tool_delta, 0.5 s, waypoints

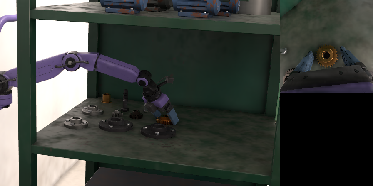R 127 514 1763, 45 80 40, 67 0 -74, 88. Camera 1514, 1 23 97, 100 -5 0

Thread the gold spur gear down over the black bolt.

R500500500500500500468
